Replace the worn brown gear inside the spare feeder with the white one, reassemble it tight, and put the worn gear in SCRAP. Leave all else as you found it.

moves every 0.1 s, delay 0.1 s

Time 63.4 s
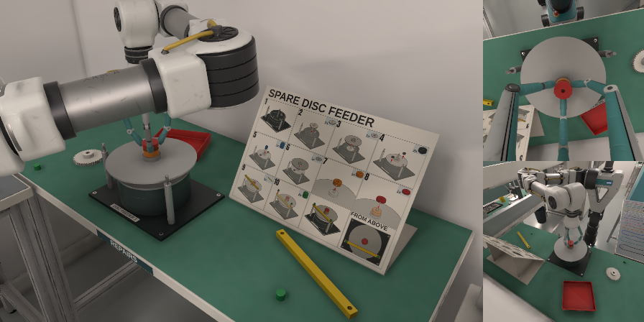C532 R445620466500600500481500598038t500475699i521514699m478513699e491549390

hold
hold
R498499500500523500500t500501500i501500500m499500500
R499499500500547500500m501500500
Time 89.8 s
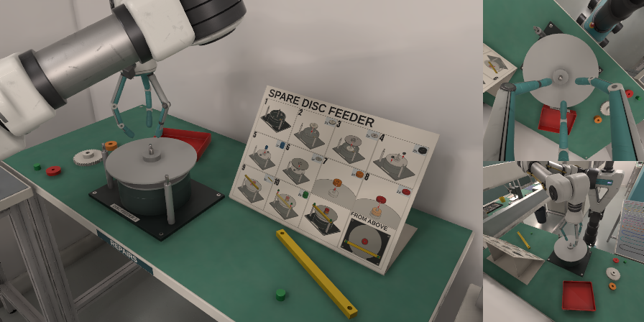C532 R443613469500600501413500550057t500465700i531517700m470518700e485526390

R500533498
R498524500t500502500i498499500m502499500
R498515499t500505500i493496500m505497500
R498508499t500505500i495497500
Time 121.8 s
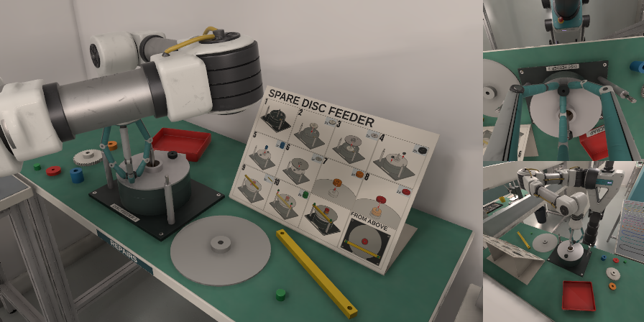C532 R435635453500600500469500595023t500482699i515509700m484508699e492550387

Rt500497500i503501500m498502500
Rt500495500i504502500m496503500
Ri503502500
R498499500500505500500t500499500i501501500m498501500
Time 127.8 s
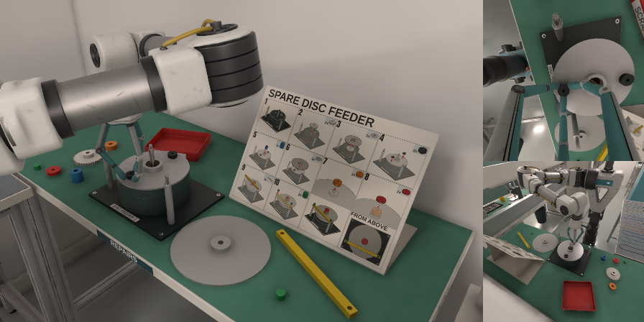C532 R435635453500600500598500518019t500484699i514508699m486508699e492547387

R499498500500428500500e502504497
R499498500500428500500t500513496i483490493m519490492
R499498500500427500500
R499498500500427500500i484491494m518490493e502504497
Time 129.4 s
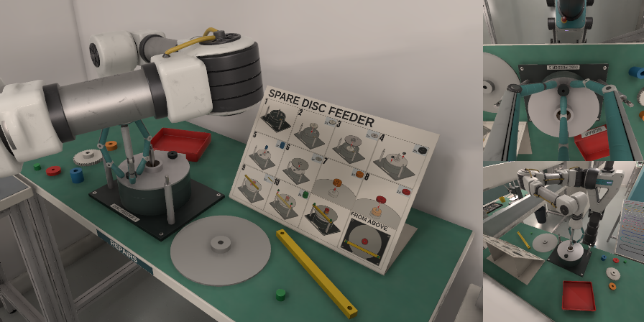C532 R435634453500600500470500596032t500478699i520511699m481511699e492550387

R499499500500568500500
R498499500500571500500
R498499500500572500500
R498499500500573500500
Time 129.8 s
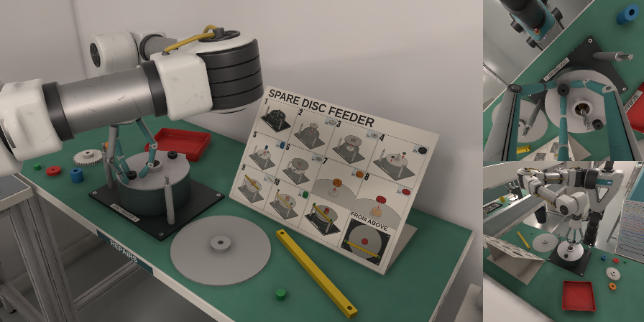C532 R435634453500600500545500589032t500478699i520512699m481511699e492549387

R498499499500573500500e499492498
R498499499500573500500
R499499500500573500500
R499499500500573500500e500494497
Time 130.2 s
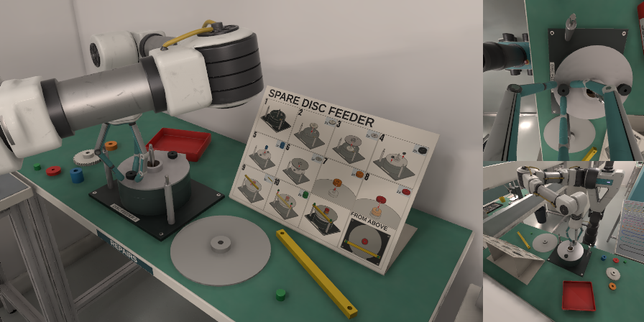C532 R435634453500600500597500526032t500478699i520512699m481511699e492547387

R499499500500572500500
R498499500500572500500
R498499500500572500500e499495499
R499499500500573500500
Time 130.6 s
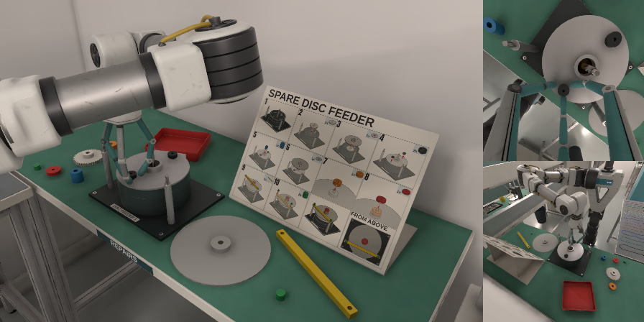C532 R435634453499600500584501446032t500478699i519511699m481511699e491546387

R499499500500573499500
R498499499500573500500e499493498
R498499500500573500500
R498499500500572500500
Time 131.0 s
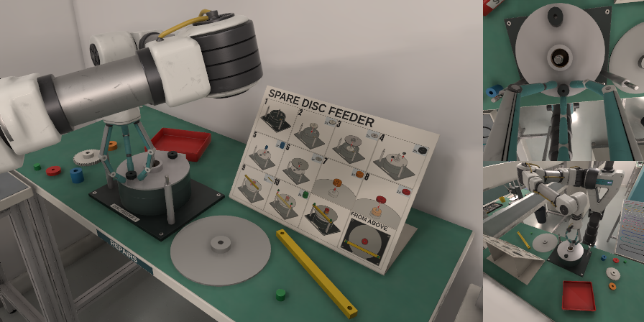C532 R435635453500600500516500401032t500478699i519511699m481511699e491544387

R498499500499572500500
R499499500499572500500e500494498
R499499500500573500500
R499498500500573499500
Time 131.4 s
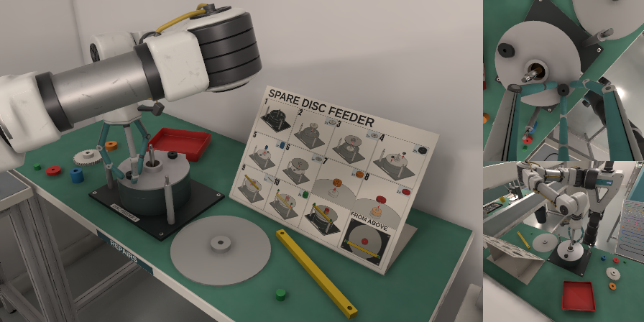C532 R435635453500600500446500416032t500478699i519511699m481511699e490542387

R498499499500573499500
R499499500500573500500e498491499
R499499500500572500500m501500500
R498498500500564500500t500504500i496498500m504498500
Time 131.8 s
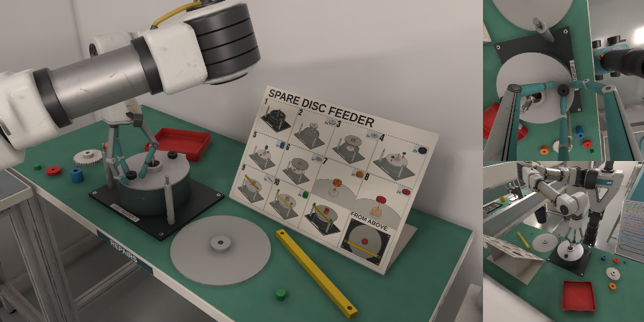C532 R435635453500600500401500484032t500478699i519511699m481511699e490539387

R498499499500553500500
R499499500500535500500t500504500i496498500m504498500
R499499500500519500500t500504500i497498500m503498500
Rt500504499i495497498m505497498
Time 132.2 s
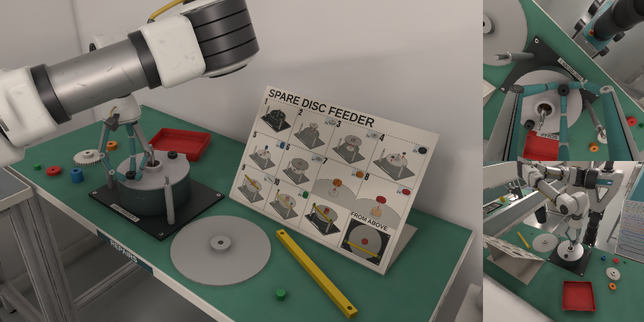C532 R435634453500600500413500549024t500482699i516509699m485509699e489537388

Rt500509497i488493495m512492495
Rt500514495i481490492m518488492
hold
R498499500500493500500m517489493
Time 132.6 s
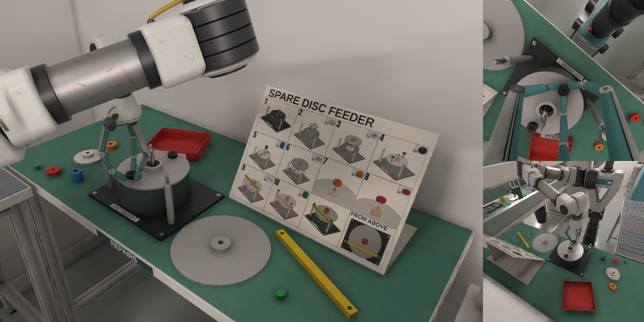C532 R435634453500600500415500553020t500484699i514508698m486508699e489537388

R498499500500472500500
R499499500500450500500i483491494m518490493e503507497
R499499500500435500500
R498499500500430500500
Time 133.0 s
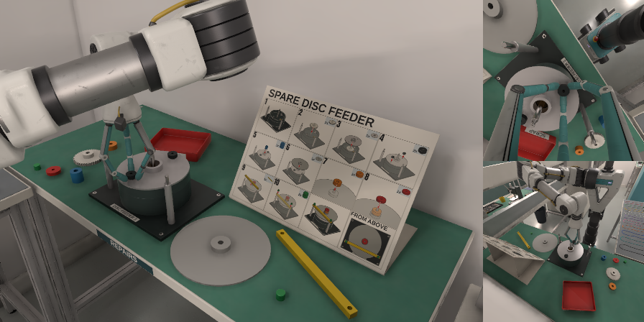C532 R435634453500600500402500520020t500484699i514508698m486508699e489538387

R498499500500428500500e503508497
R498499500500428500500
R498499500500427500500
R498499500500427500500i484489493m519493493e503508497
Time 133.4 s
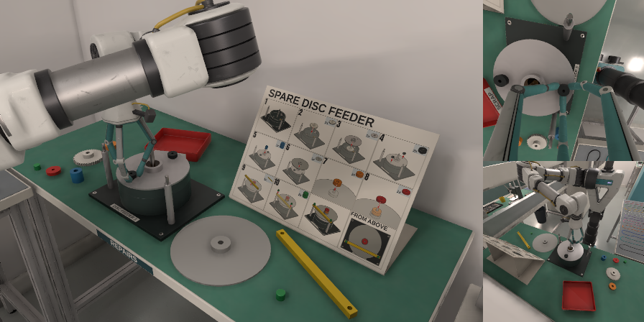C532 R435634453500600500413500450020t500484699i513509699m485507699e490540387

R498499500500427500500
R498499499501428500500
R498499499501428500500i484488493m520494493e502505496
R499499499500427500500
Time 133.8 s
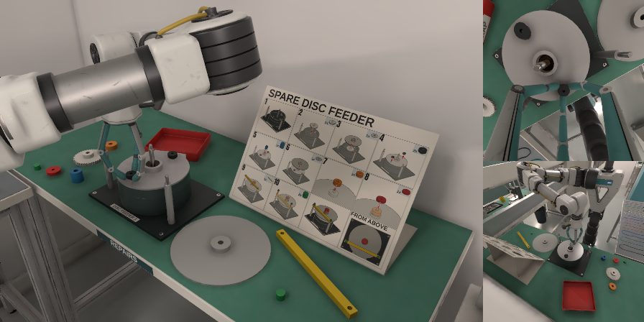C532 R435634453500600500489500401019t500484699i513509699m486507699e491543387

R499498499500427500500
R499499500500427500500
R499499500500427500500e503506496
R499499500500427500500
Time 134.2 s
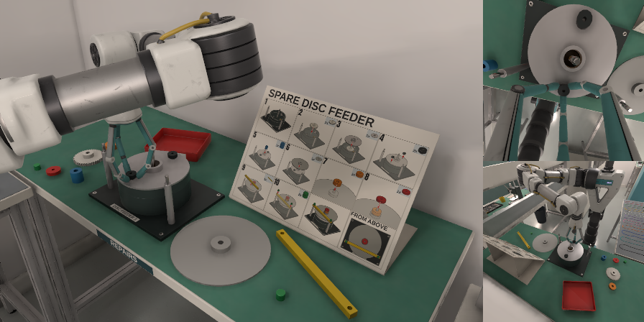C532 R435634453500600500567500425019t500484699i514509699m486508699e491545387

R499499500500428500500
R499499500500428500500e503506496
R499499500501428500500i484487493m520494493
R499499500501427500500
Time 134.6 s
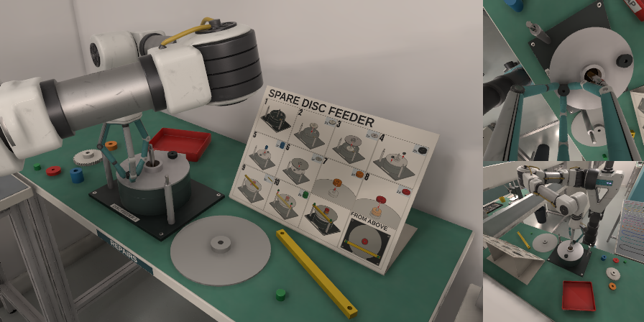C532 R435634453500600500599500489019t500484699i514509699m486508699e491546387

R499499500500427500500e503505496
R499499500500427500500i482491493m518492493
R498499500500427500500i480494493m516490493
R498499500500427500500e502505499
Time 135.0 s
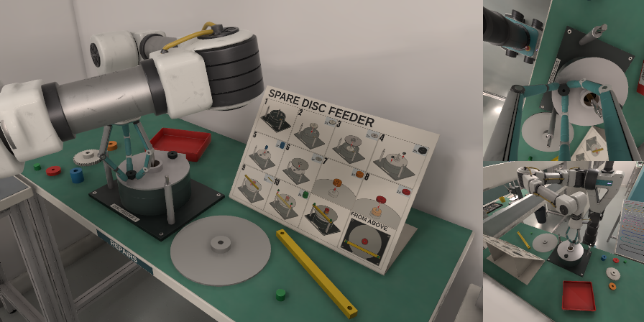C532 R435634453500600500567500574019t500484698i516505699m489511698e492548386

R498499500500427500500i480494493m515489494
R498498500500431500500
R498499500500442500500e501501499
R499499500500456500500i481493493m517489493
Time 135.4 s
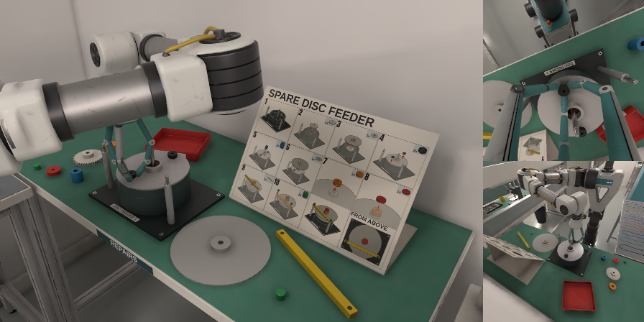C532 R435634453499600500492500600019t500484698i514507699m487510699e492550386

R499499500500473499500
Rt500511496i482494493m516490493
Rt500507498i487497496m512492495
hold
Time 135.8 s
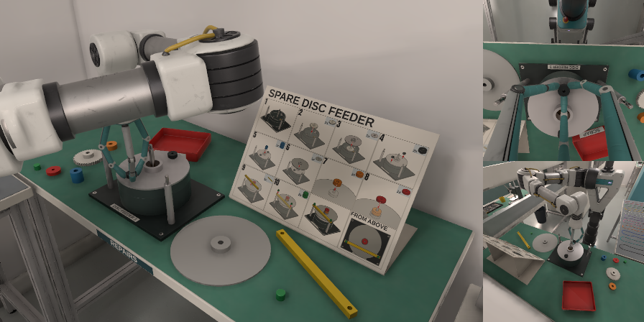C532 R435634453500600500462500592019t500484698i514508699m487509699e492549387

Ri487496496
Rt500507498i488496496m511494496
R498496500t500506498i490496497m510495496
R498492500t500505498i491497497
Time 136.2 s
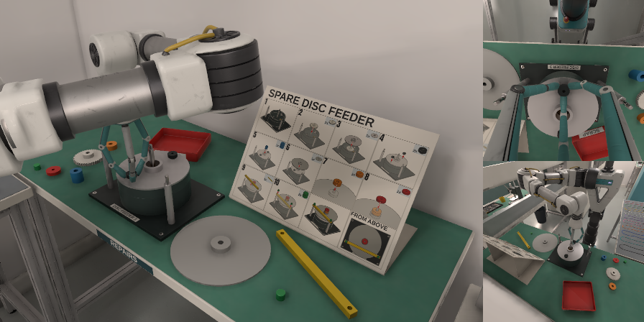C532 R435634453500600500462500592020t500484698i514509699m486509699e492549387

R500484499500503500500t500504499m509496497
R502475497500507500500i492497498
R511470488500513500500
R521468477500519500500
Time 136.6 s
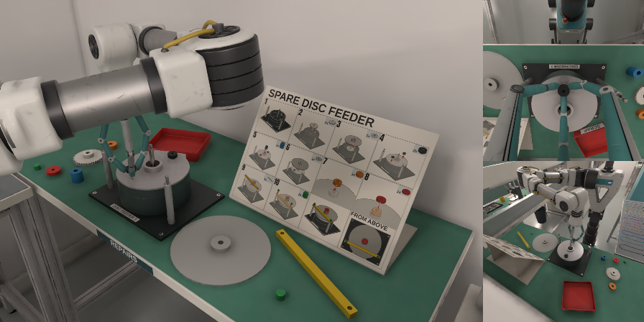C532 R436629452500600500466500594021t500483699i514509699m485509699e492548386

R533472465500523500500
R540475458500524500500i491497497
R544482454500525500500e509499427
R546489453499525500500
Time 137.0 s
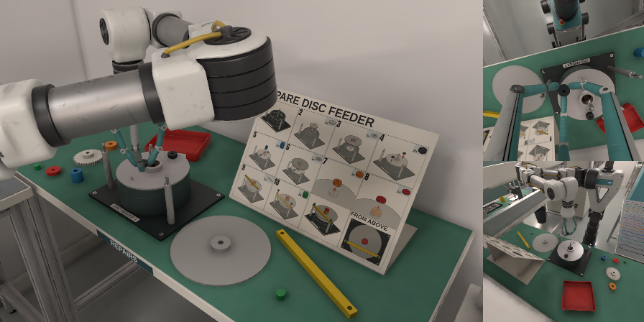C532 R445621443500600500487500599021t500483699i514509699m486509699e495545370

R546500453499525500500
R545511454499525500500
R543521455499525500500
R542527455499525500500i491496497m510495497
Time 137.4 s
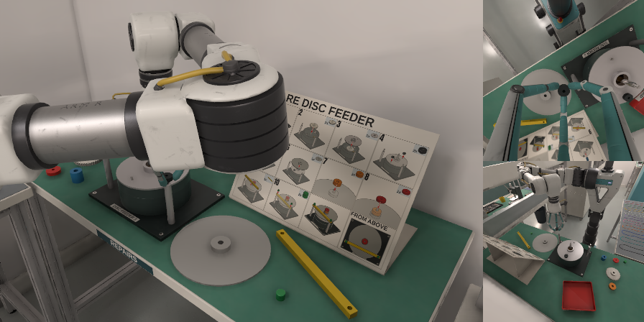C532 R463621425499600500520500598021t500483699i514509699m485509699e496547346

R542530456499525499500
R542531457499525499500t500505499i490496497m511495497
R541531457500525499500
R541532457500525499500
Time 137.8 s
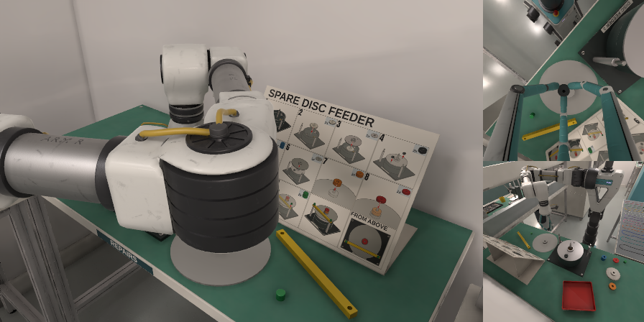C532 R477631410499600500547501588021t500483699i514509699m486509699e493555326

R542531457500525499500m511495496
R542531457500525499500
R541531458500525499500
R539530459500525499500
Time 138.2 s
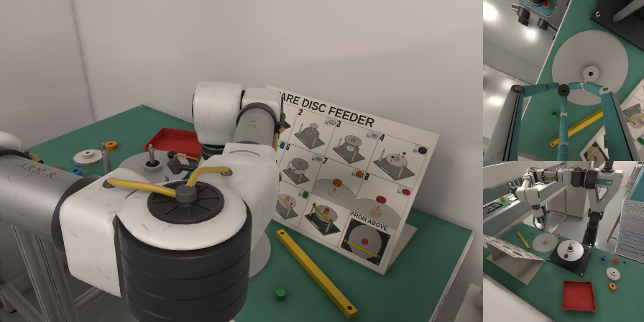C532 R491642396499600500571500571021t500484699i514509699m486509699e486560309

R533529465499525500500
R526528473499525500500
R516525482500525499500
R508521491500525499500i491496497m509496497
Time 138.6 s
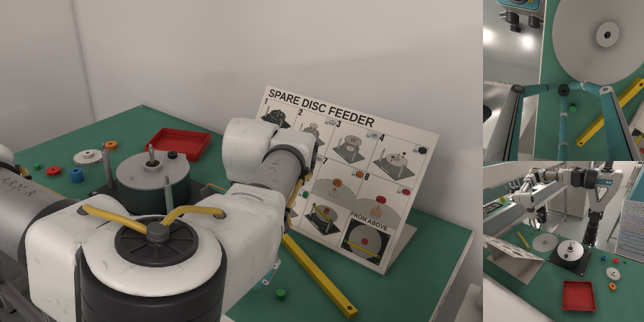C532 R502651386499600500586501550021t500484699i514509699m486509699e481562301

R502514496500519499500t500502500i496498499m504498499
R500508499t500499500i501500500m499500500
R499503500t500499500i501501500
Rt500498500i501501500m499501500
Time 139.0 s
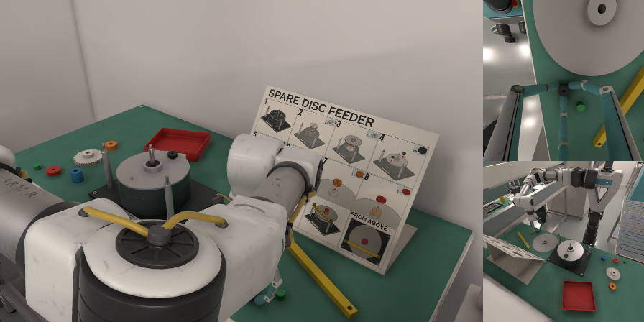C532 R504657383499600500596501529023t500482699i515509699m485509699e480563300

R498500499500501500500t500498500i502502500m498502500
Rt500496500i503503500m496502500
Rt500496500i506503500m494503500
Rt500495501i506503501m493503501
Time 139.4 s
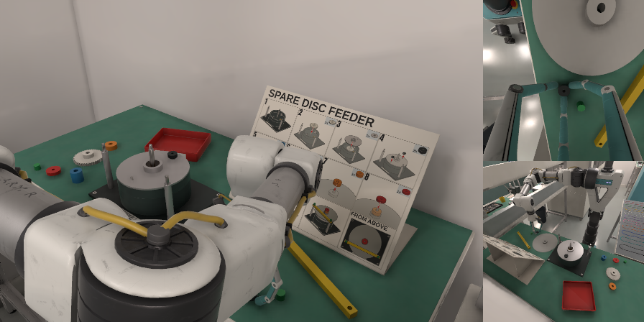C532 R504657383499600500596501528028t500479699i517511699m483511699e480563300

R499497500t500496500i506502501m494503501
R499488500t500496500i505502501m495502501
R498477503500505500500t500498500
R494467509500523499500t500501500i499500500m501499500
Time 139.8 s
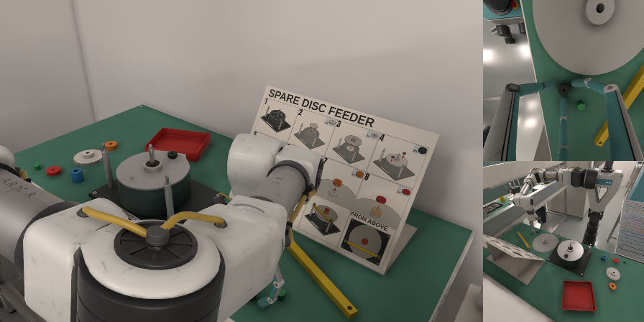C532 R504656383499600500596501527041t500474699i523513700m476514700e480563300

R489464518500542499500i498499500
R482467532500557500500m503499500
R475472544500564500500i499499500
R471476553500567500500
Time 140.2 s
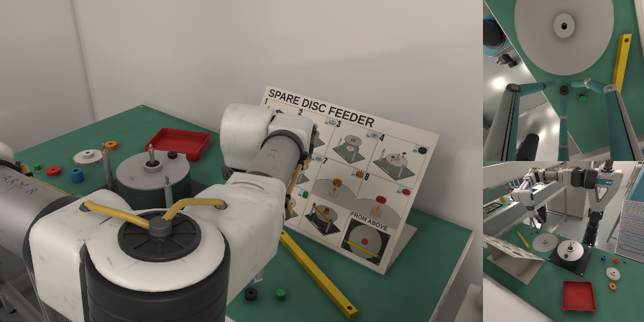C532 R501646388500600500599500490038t500475699i522513700m478513700e482562302

R469478556500567500500
R468479557500568500500
R468479557500568500500
R468479558500568500500
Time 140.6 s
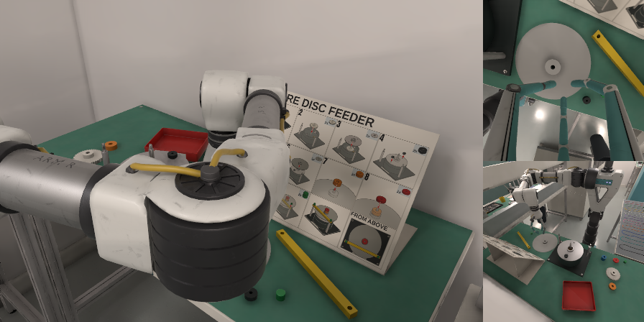C532 R492639406500600500564500423037t500475699i522512700m479513700e490561318

R468479557500568500500
R468479557500568500500
R468480557500568500500
R468480558500568499500
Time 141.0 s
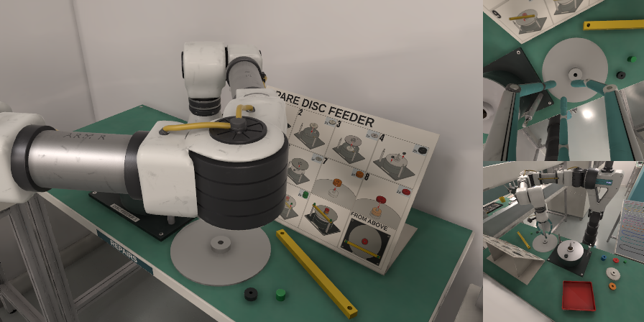C532 R481631428500600500482500402037t500475699i522512700m479513700e496559338

R468481558500568499500
R468482558500568499500
R468484558501568499500
R468485558501568500500
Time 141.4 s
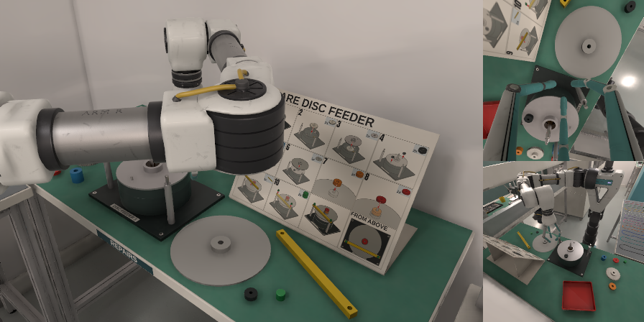C532 R471625448500600499418500443037t500475699i522512700m479513700e498557361

R468486558501568500500
R468489557501568500500
R470496554500568499500
R475508545500568499500
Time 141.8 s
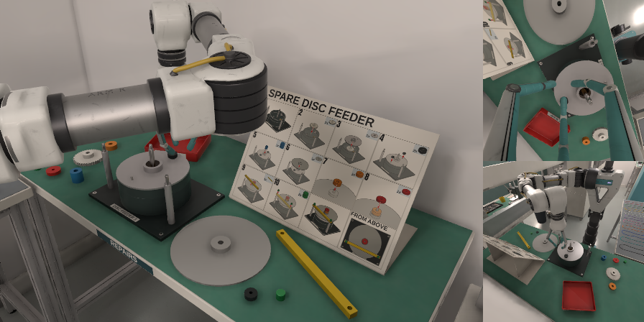C532 R463622465500600500400500508037t500475699i522512700m479513700e494555383

R481520533500562500500
R488529519501545500500
R494531508501527500500
R497526502
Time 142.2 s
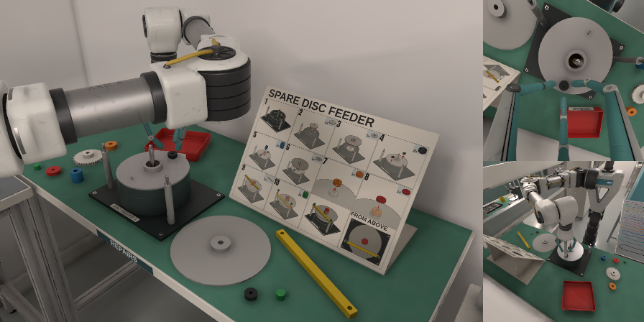C532 R456628478500600499432501573037t500475699i522512700m479513700e489557396

R498519500t500503500i496498500m503498500e497459501
R498511500t500509500i492495500m504497500e494443501
R500504500t500504500i496498500m504497500
Rt500504500i495498500m504497500
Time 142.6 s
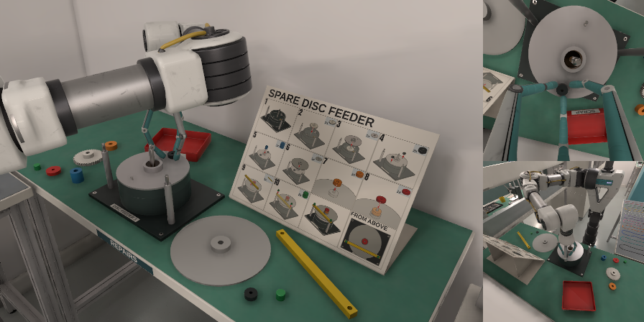C532 R455635479500600499437501577026t500481699i516509700m482510700e488551397

Rt500499500i497499500m504497500
Rt500505499i494497498m505497498
Rt500510497i488493495m511494496
Rt500516495i481489492m517490493
Rt500513495i483490493
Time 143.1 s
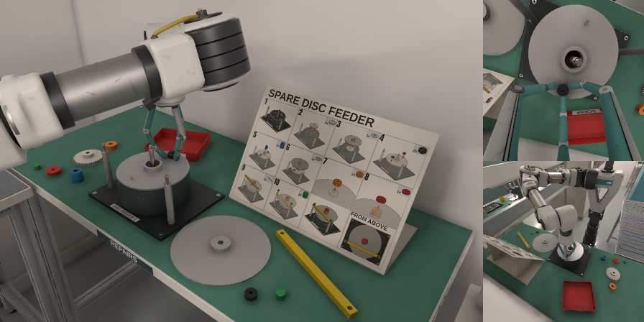C532 R455635478500600500437500578020t500483699i514508699m486508699e487545397

R499499500500484500500t500514495i480488492m518489492
R499499500500461500500t500515495i479488491m519488492
R499499500500441500500i479488491m521488491
R499499500501431500500t500518493i476486489m525487489
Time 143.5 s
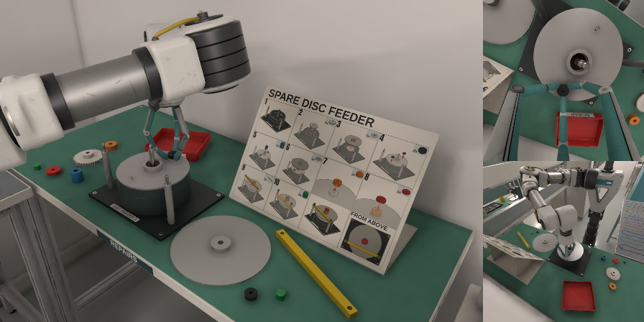C532 R455635478500600499420500560019t500484698i513508699m485508699e487546397

R499499501501428500500t500521492i473484487m528486487
R499499501501428500500t500522492i471483486m529484486
R498499501500428499500e501503501
R498499501500427499500i470484486
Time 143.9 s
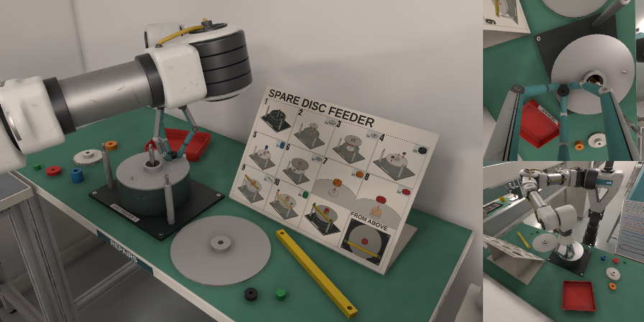C532 R456635478500600500400500493019t500485698i513508699m486509699e488549396

R498498501500427499500
R498498501500427500500
R498499500500427500500
R498499500500427500500e502506497
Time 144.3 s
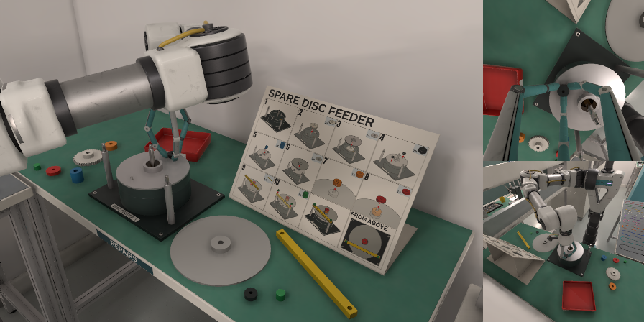C532 R456635478500600500447500415018t500485698i513508699m486508699e488550397

R497498500500427500500
R497498500500427500500
R497499500500427500500
R498499499500427500500e502502496
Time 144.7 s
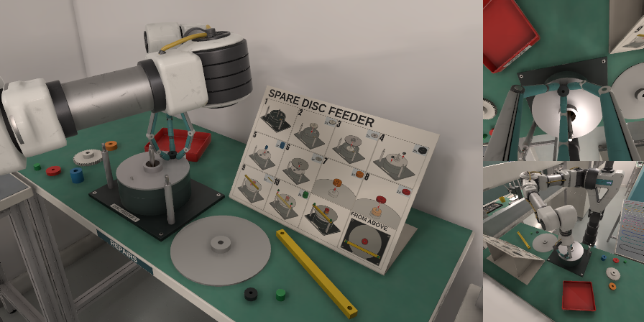C532 R456635479500600500528500404018t500485698i513508699m486508699e488552397

R498499499500428500500
R498498499500428500500
R498499499500427500500i470485486m530484486
R498498499500427501500
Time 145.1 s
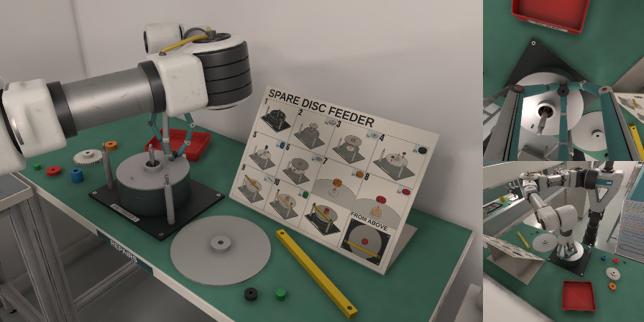C532 R456635479500600500590500456018t500485698i513508699m486508699e488552397

R498498499500427500500
R499499499500428500500
R499499499500427500500e501502498
R499499499500427500500
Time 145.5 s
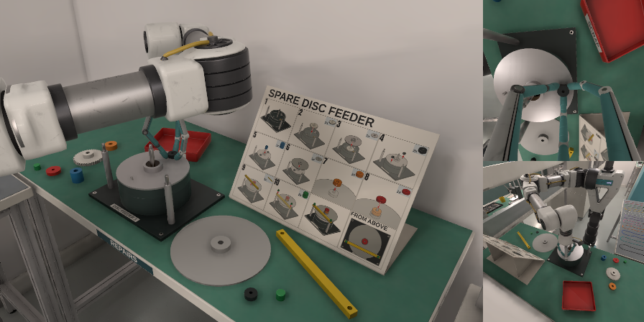C532 R456635479500600500593500538018t500485698i512508699m486508699e489554396

R500498499500427500500
R500499499500428500500t500519494i473487488m527486488
R500499499500436500500t500508497i487494495m513493495
R500499500500448500500t500499500i500500501m500500501
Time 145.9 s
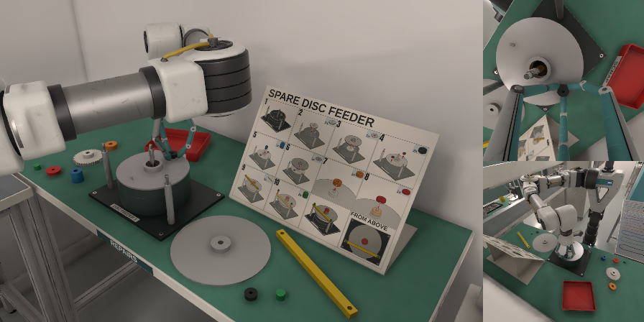C532 R455635479499600500534500594019t500485698i513508699m486508699e489555396

R500499500500465499500t500499500i501500500m499500500
R500499500500481499500t500499500i501500500m499501500
Rt500499499i501500499m498501499
Rt500497500i502501500m497502500
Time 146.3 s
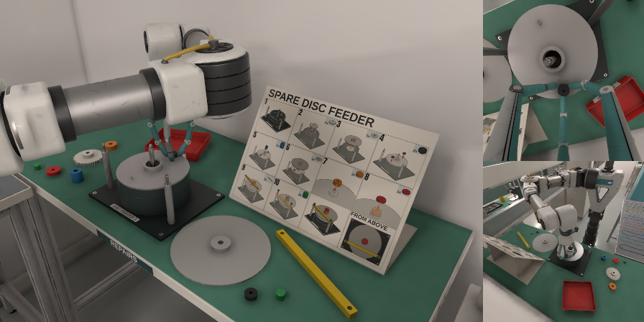C532 R456635478500600500496500600024t500482698i515510699m484509699e489556396

Rt500497500i502501499m497502500
Ri502501499
R498499500500507500500t500501500i501500500m500500501
R498499500500528500500t500501501i501500501e500498500
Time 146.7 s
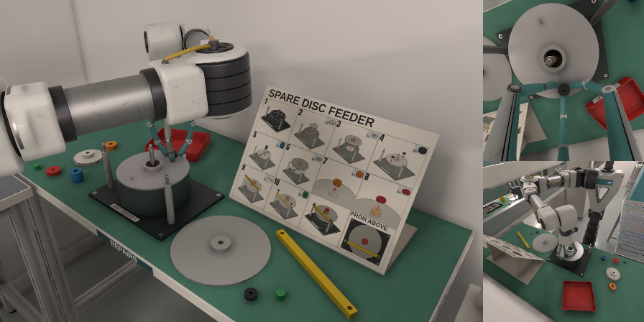C532 R456635478500600500495500600030t500479698i518511698m481511699e489556396

R498498500500549500500t500500501i501500501m500500501
R498499500500564500500m499500500
R498499500500570500500t500499500
R499499500500572500500e500496499
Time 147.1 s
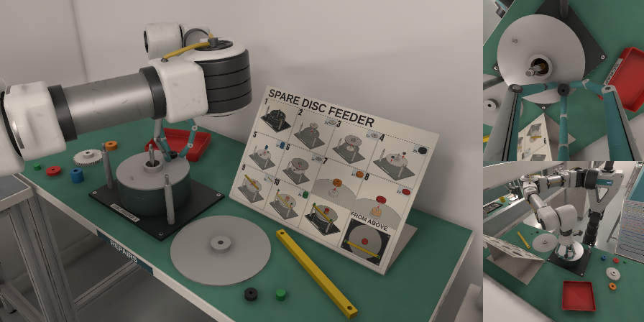C532 R456635478500600500547500588030t500479699i519511699m482511700e489555396

R499499500500573500500
R499499500500573500500
R498499499500573500500
R498499499500572500500t500499500
